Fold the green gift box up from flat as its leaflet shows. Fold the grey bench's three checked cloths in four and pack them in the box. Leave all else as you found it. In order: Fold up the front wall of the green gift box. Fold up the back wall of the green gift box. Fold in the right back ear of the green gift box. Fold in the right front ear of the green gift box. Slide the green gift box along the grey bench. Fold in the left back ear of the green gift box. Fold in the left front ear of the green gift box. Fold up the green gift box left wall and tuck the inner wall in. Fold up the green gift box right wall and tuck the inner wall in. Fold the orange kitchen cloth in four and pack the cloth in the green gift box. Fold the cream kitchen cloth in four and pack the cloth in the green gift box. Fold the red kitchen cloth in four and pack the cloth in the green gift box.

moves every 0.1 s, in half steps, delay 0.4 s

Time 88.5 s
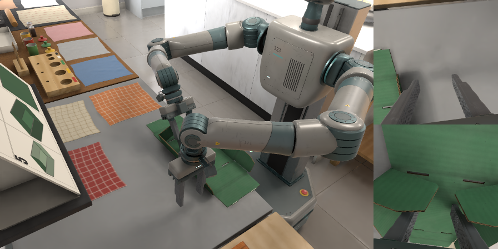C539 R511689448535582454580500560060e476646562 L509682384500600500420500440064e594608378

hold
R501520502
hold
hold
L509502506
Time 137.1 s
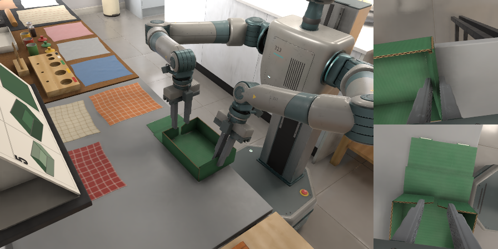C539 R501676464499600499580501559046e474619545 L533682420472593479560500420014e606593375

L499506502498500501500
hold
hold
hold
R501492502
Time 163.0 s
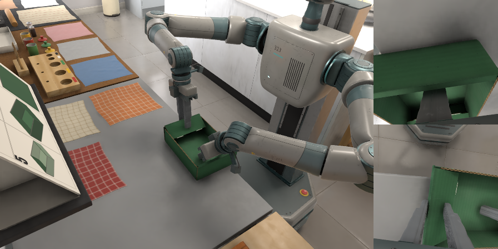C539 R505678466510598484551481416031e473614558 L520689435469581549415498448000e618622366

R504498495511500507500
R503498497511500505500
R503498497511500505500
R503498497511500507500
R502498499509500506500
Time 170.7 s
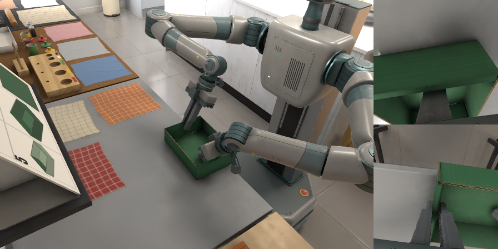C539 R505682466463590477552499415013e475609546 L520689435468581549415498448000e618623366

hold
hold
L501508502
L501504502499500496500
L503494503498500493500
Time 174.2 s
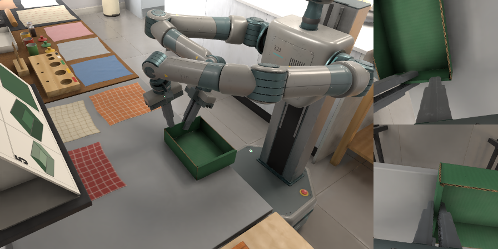C539 R504682467463590477552500415009e475609546 L492674460517598511416520449000e558600420

hold
hold
hold
hold
L506522493
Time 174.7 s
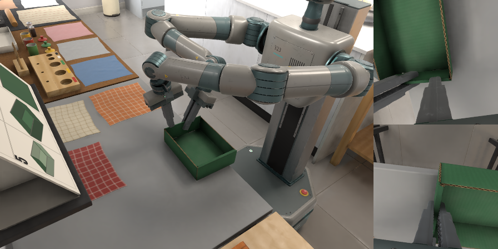C539 R504682467462590477552500415008e475609545 L492674460517598511416520449000e558600420

hold
L506524493
L506526493
hold
L506528493
L506530493
hold
L506532493
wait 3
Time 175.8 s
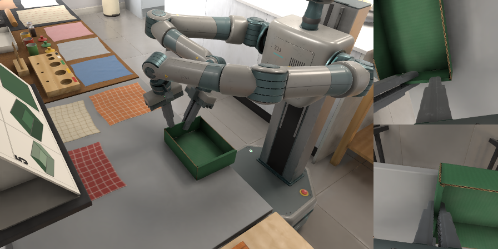C539 R504682467462590477552500415008e475609545 L492674460517598511416521449000e558601420

hold
L506532493
hold
hold
hold
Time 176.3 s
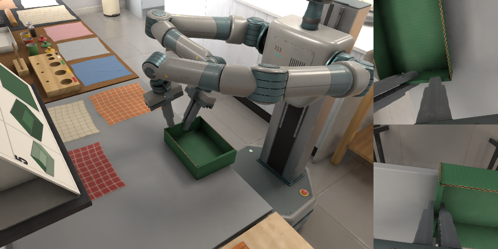C539 R504682467462590477552500415008e475610545 L492674460517598511416521449000e558601420

hold
L506532493
hold
hold
hold
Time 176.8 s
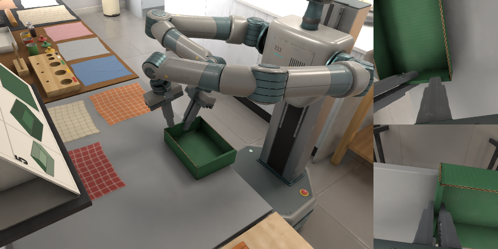C539 R504683467462590477552500415008e475610545 L492674460517598511416521449000e558601420

hold
hold
hold
R502502501
R502504501
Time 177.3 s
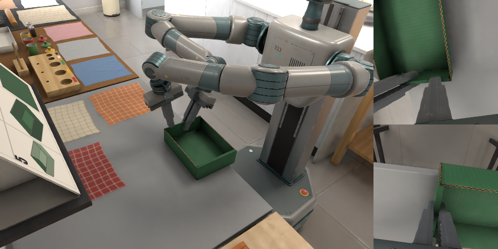C539 R504683467462590477552500415009e475610545 L492674460517598511416521449000e558601420

R502506501
R502508501
R502508501
R502510501
hold
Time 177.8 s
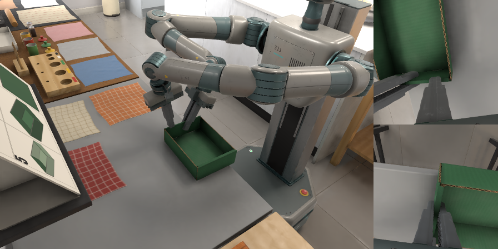C539 R504683467462590477552500415009e475610545 L492674460517598511416521449000e558601420

R502512501
R502510501500500500506
hold
hold
hold
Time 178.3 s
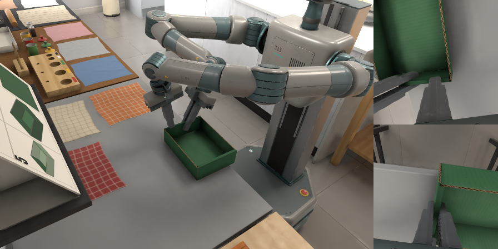C539 R504683467462590477552500415009e475610545 L492675460517598511416521449000e558601420

hold
R502508501 L503526497
R502506501 L503522497
R502504501 L502514499
R502500501 L503500497
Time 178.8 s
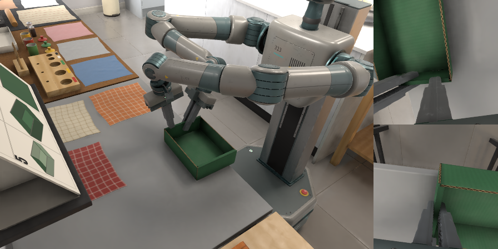C539 R504683467462590477552500415009e475610545 L492675460517598511416520449000e558601420

L504474493e502484501
R502498501 L506448485500500500510e511464497
L516436471499500504507e520458479
R504498501 L529442456496500505500e531460461
L543458435496500507500e547468436
L553470419496500507511e556472424
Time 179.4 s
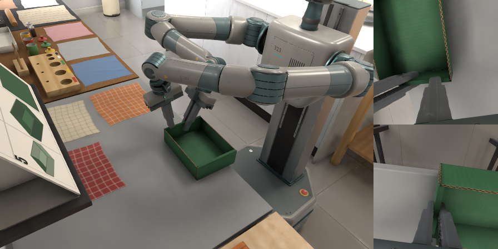C539 R504683467462590477553500415009e475610545 L492674460518598511416521449000e558601420

L560476411496500507500e566476417
L565480412496500505515e570480420
R500500500 L573482416e571486422
R499500498 L581484423499500502506e574488425
R493500494 L589488433500500500500e578490428
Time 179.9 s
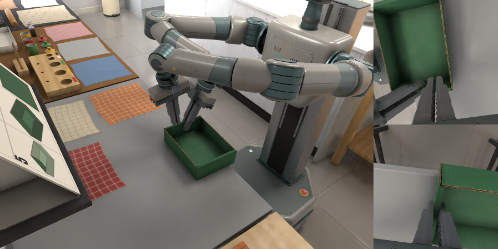C539 R504683467462590477552500415009e475610545 L497663449514599509416517449006e566591410

R487500488500498500500 L594488445500500500505e581490433
R479498484 L590490467e571488447
R472498480 L582492487498498501506
R467498476 L574494510495494503500
R462500471500498500500 L572494524494492507505
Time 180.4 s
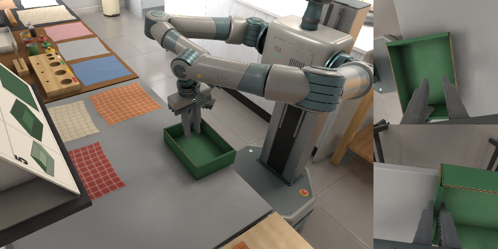C539 R503683466463590477553500415009e475610546 L513660432511599507415513449027e583587393

R457500468e501498498 L575494537494492509500
R454498465 L581494545493492511505
R453498466499498502500 L582496549494492509500
R457498468 L581496551496492507500e535472493
R462500473 L570498546496494505500
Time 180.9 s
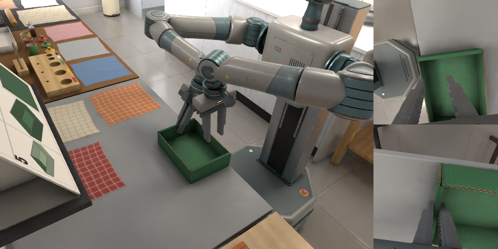C539 R497683462463590476554500416009e475610547 L530658429509600505416510446043e597583383

R469498477 L555498540496494505500
R481498486500500500500 L536500527
L517500513500498500503
hold
hold
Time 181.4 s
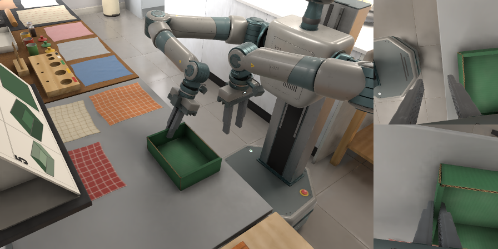C539 R488683455463590476555500416009e475610546 L546658439501600500419501441048e606577381

hold
hold
hold
L501498502
hold
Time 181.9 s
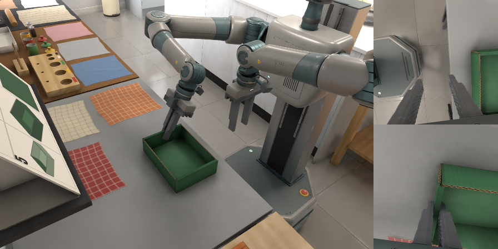C539 R485683453464590476555500416009e475610546 L550658442500600500420500440051e607575381

L501498504
hold
hold
L501498502
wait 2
R501500502500500500510 L502498501
R501500502500500500505
hold
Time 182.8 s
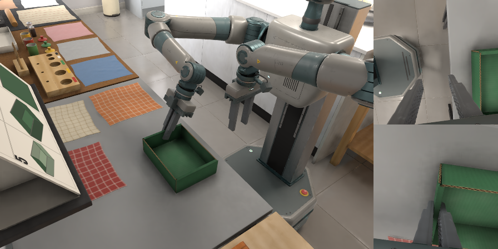C539 R485683453464590476555500416009e475610546 L550658442500600500420500440051e607575381

R502498501
R502490501500500500514
R502476501
R501454502504496499500
R503428505509488496500
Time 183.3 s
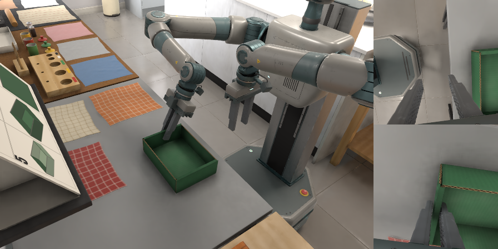C539 R485683453464590476555500416014e475610546 L550657442500600500420500440051e607575381

R499420510516476494505
R498430516519466493500e506450516
R498454524521460493500
R501468534518458495500
R502476544518456497505
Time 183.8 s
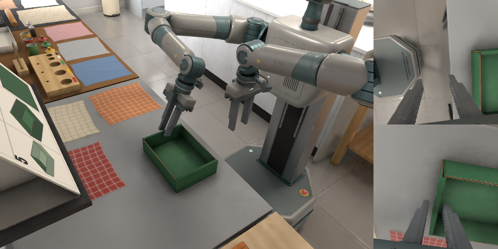C539 R485675453465591477558502419033e475607546 L550658442500600500420500440051e607575381

R506480555515456498500
R510484563515454498500
R515486568515454498500
R517488573518454497504
R519490576518454497500 L501500502
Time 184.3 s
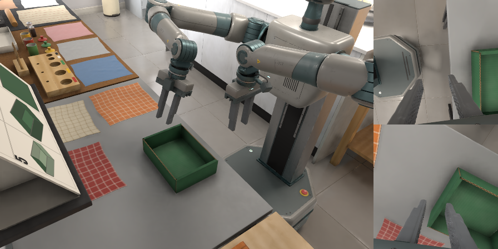C539 R485666460476595482580509440038e476599552 L550658442500600500420500440051e607575381

R521492574518456497500 L498500508
R522494572516456496500 L494502515
R523496568516456496504e502500546 L487506525
R524498565514454495500e504498547 L483508533
R525500561512454495500 L476512543
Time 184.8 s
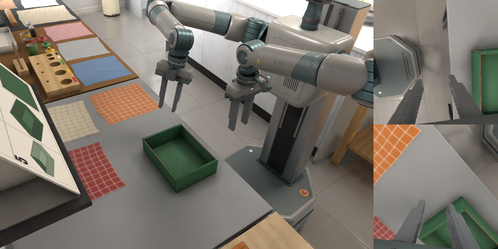C539 R487664475483598486595512472042e475598564 L550658443500600500420500440051e607575381

R527502561510452494500 L472514550
R527502559510452494500 L467516559499498502500e439500541
R529504560510452494500 L464518565e435500547
R532506558510454494503 L460520570e429504553
R534510559510454494500 L457522575e426510557
